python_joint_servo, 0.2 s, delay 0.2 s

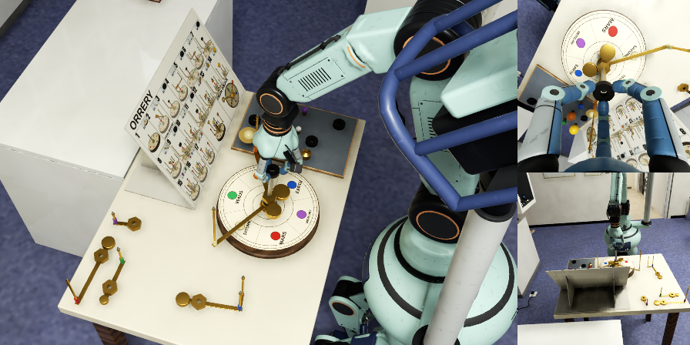R joints 7 6 130 2 36 -26, 335 -40 190, 0 0 -100, 95 32 0, 29, tips 0 -23 146, 19 11 146, -20 11 145. Torso joints 277. Base. Camera 113 698 1265, 19 -54 -82, -92 -38 4
arm.servo_j([0.117, 0.108, 2.264, 0.029, 0.635, -0.462])
arm.gripper.move(0.029)
arm.move_thumb(0.000, -0.023, 0.146)
arm.move_index(0.019, 0.011, 0.146)
arm.move_middle(-0.020, 0.011, 0.145)
torso.move(0.277)
base.move(0.000, 0.000, 0.000)

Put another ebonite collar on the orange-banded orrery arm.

arm.servo_j([0.117, 0.133, 2.273, 0.031, 0.601, -0.464])
arm.gripper.move(0.014)
arm.move_thumb(0.000, -0.016, 0.143)
arm.move_index(0.011, 0.006, 0.142)
arm.move_middle(-0.011, 0.007, 0.142)
